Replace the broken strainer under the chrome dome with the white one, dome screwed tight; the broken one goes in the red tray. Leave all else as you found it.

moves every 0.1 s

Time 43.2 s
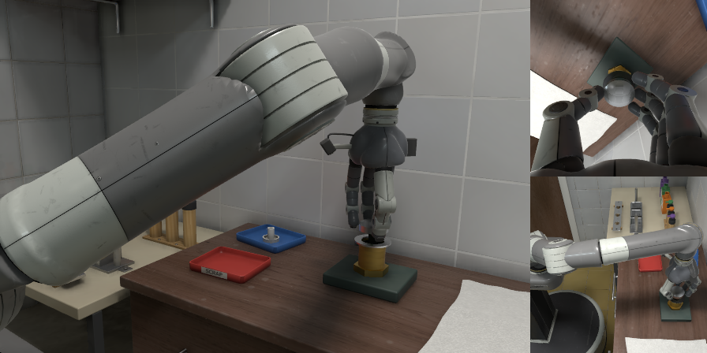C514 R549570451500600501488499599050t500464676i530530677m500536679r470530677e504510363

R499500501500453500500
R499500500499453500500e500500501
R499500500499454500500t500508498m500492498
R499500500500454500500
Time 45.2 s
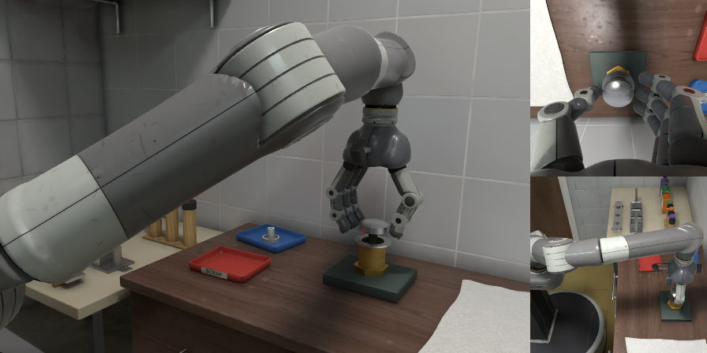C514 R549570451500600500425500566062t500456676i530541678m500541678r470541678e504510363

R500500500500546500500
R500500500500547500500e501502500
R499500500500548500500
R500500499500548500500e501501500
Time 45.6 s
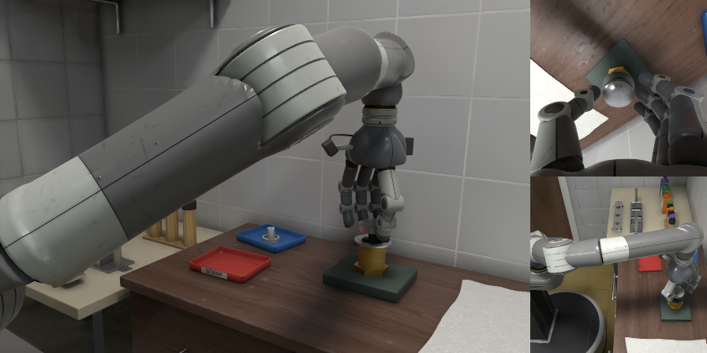C514 R549570451500600500489500599062t500456676i530542678m500541678r470541678e504510363

R500499499500548500500
R500500500500549500500e501501500
R500500500500549500500
R500500500500548500500e501502500
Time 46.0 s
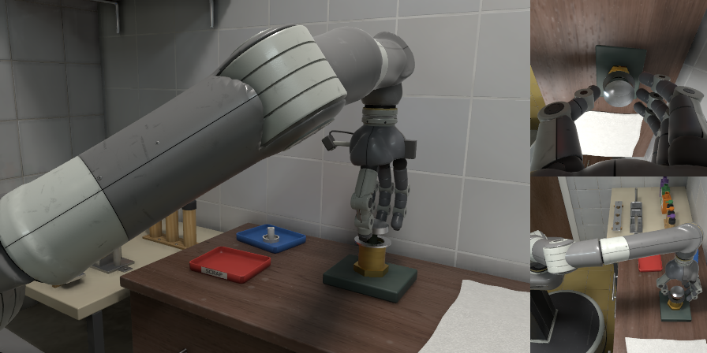C514 R549570451500600500559500580062t500456676i530542678m500541678r470541678e504510364

R500499500500548500500
R500500500501548500500
R500500500501548500500e502502498
R500500499500549500500
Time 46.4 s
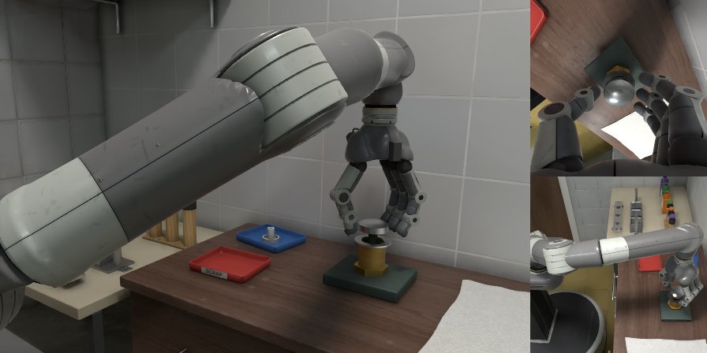C514 R549570451500600500598500519062t500456676i530542678m500541678r470541678e504511363

R500500500500549500500e502502500
R499499501500548500500
R500500500500548500500e501502500
R500500500500548500500
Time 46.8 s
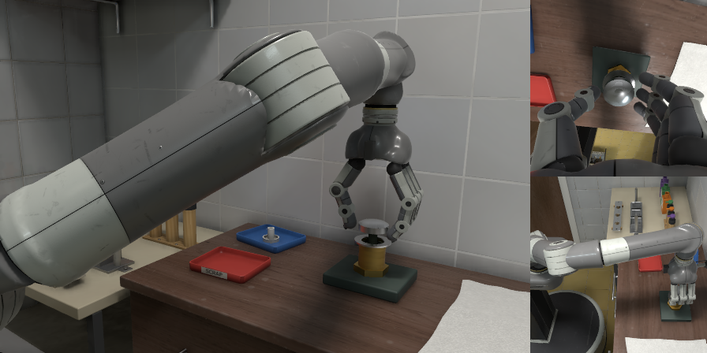C514 R549570451500600500585500447062t500456676i530542678m500541678r470541678e505511363

R500500500500548500500e501502499
R500500500500548500500
R500501500500548500500e502503499
R499500500500549500500
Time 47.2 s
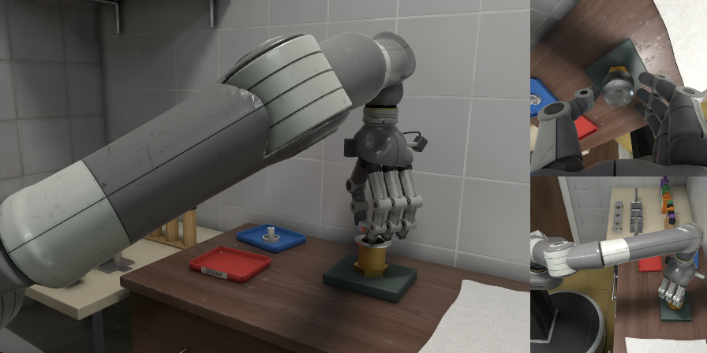C514 R549570451500600500526500403062t500456676i530542678m500541678r470541678e505512363

R499500500500549500500e501502499
R500499500500548500500
R500500500500548500500t500505500i500495500m500494500r500495500e501502500
R500500500500548500500
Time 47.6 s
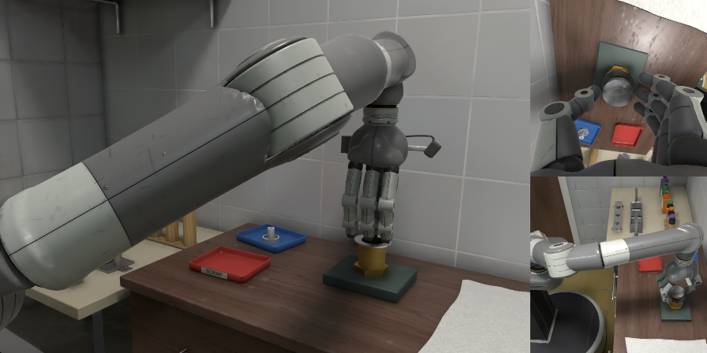C514 R549570451500600500453500412058t500458676i530540678m500539679r470539678e506513363

R500500500500548500500t500505500i500495500r500495500e502503500
R500500500500534500500t500505500i500494500m500495500r500495500
R500500500500513500500t500501500i500499500m500499500r500499500
Rt500503499i500499499m500498499r500499499
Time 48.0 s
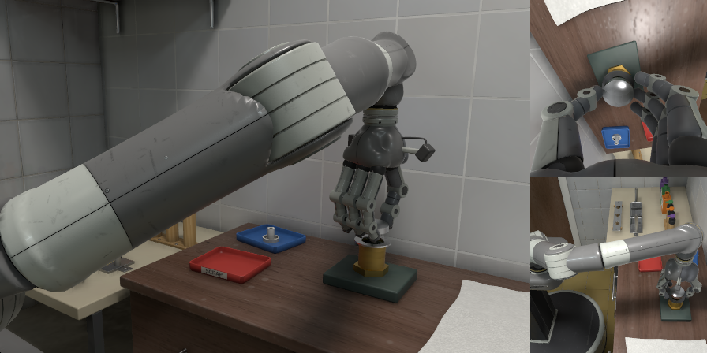C514 R549570451500600500422500437051t500461676i530535678m500535679r470535678e506514363

Rt500506498i500499499m500497499r500499499
R500500500500485500500t500508498i500497499m500496499r500497499
R500500500500465500500r500498500e500499501
R499499500500454500500t500507499i500497500m500495499r500497500
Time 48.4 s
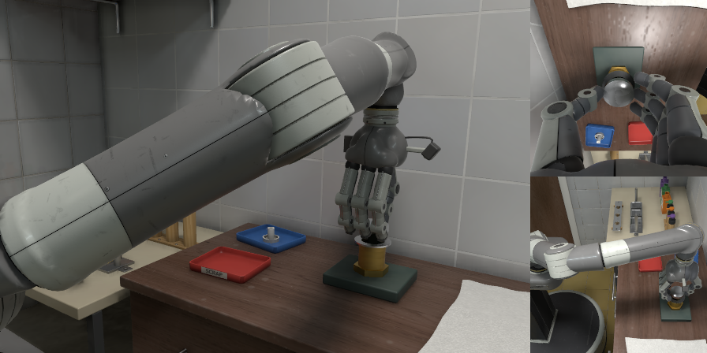C514 R549570451499600500449500414049t500463675i530533677m500535678r470533677e506513363

R499499500500451500500t500507499m500494499e499499500
R499499499500451499500t500507499i500498500
R499499499500452500500t500508499r500498500
R499499499500452500500i500499500m500493499e499498500
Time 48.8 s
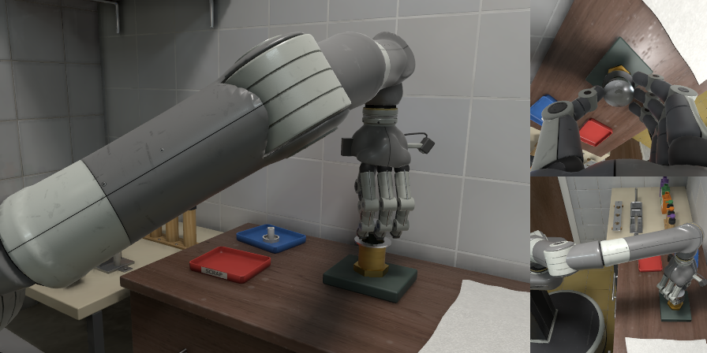C514 R549570451500600500521500402048t500463676i530531677m500535678r470531677e505512363

R499499500500451500500m500494499
R500499499500451500500i500499500m500492499e500499500
R500499499500452500500
R500499499500452500500e499499499
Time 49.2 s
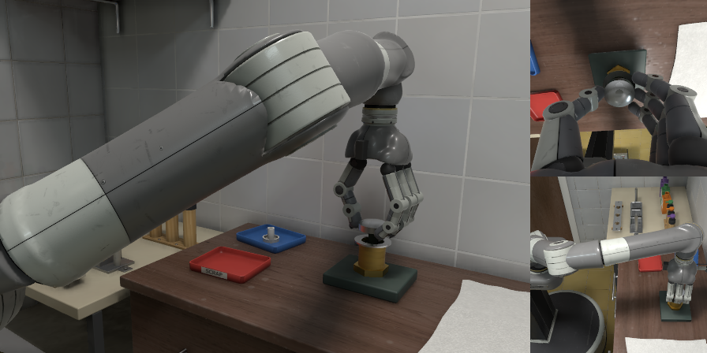C514 R549570451500600500582500443048t500464676i530530677m500535679r470530677e505511363

R500499499500452500500t500506499m500493499
R500499499500451500500t500505499m500494499r500501500
R500499499500451500500i500501500e500500500
R500499500500452500500t500504499
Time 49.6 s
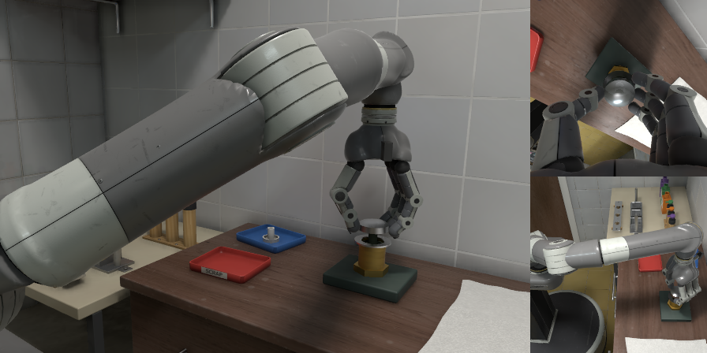C514 R549570451500600500599500514048t500464676i530530677m500535679r470531677e504511363

R501499500500452500500
R500499500500451500500e500499500
R500500500500451500500t500506499m500493498
R500500500500452500500t500507499i500499500m500492498r500499500e500500501
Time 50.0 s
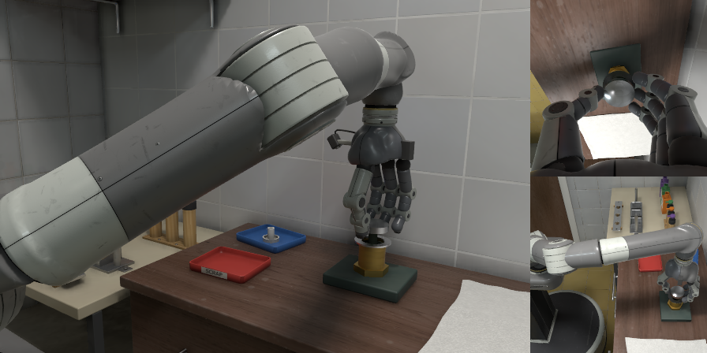C514 R549570451500600500563500578048t500464676i530531677m500535679r470531677e504510363

R500499500500452500500
R500499500500451500500e500500501
R500499500500452500500
R500499500500453500500t500506499m500494499
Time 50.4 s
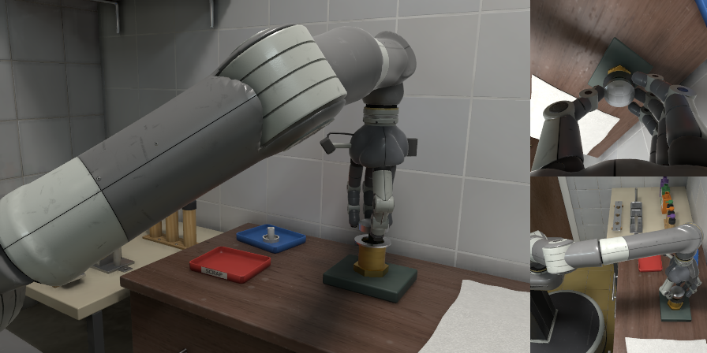C514 R549570451500600500494500600048t500464676i530530677m500535679r470530677e504510363

R499499501500453500500t500505499r500501500e500500501
R499499501500453500500t500504499i500501500
R499500500500453500500t500504499m500494499e501500501
R499499500500454500500t500503499
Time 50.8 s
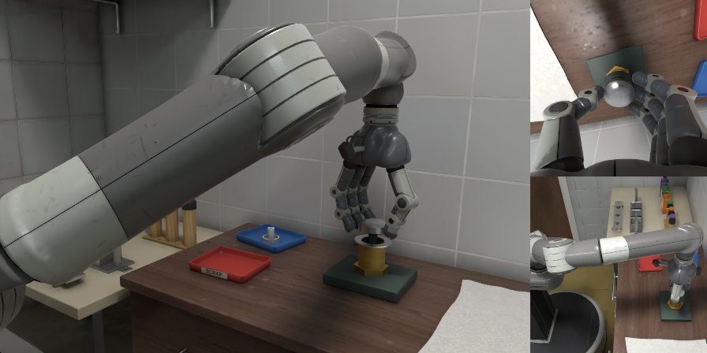C514 R549569451500600500429500571048t500463676i530531677m500535679r470531677e504510363

R499499500500454500500t500504499
R499499500500453500500t500505499m500494499e500500500
R499499500500453500500t500503499m500497499
R499500500500454500500t500501500m500501500e500500500
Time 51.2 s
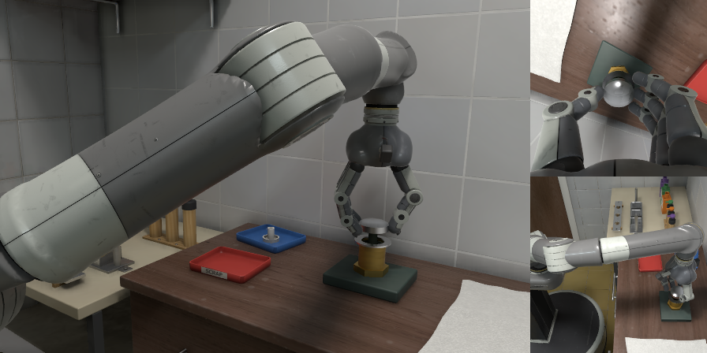C514 R549569451500600500400500507049t500463676i530531677m500535679r470531677e504509364

R499499500500458499500t500499500i500502500m500502500r500502500
R499499500500475500500t500498500i500503500m500504500r500503500
Rt500496500i500505500m500505500r500505500
R500500500t500494500i500508501m500506500r500508501
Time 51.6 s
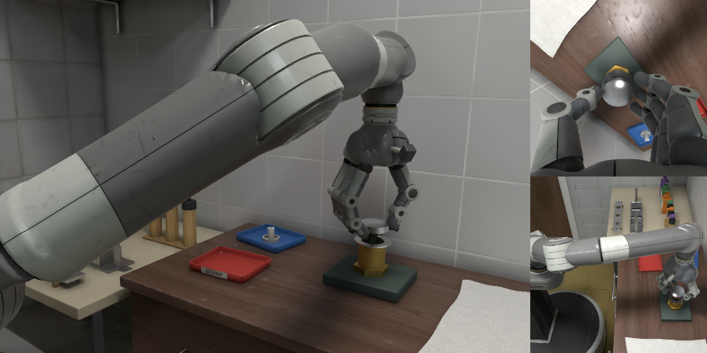C514 R549569451500600500403500476056t500459676i530534677m500539679r470534677e503509364

Rt500494500
Rt500497500i500506501r500506501
Ri500503500r500503500
R500500500500513500500
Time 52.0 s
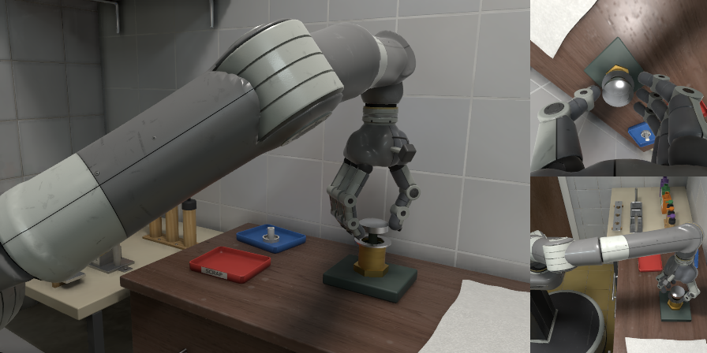C514 R549569451500600500402500479063t500456676i530541678m500542679r470541678e503509364

R500500500500533500500t500501500m500500499e501502499
R500499500500545500500
R500500500500548500500e501502499
R500499500500549500500
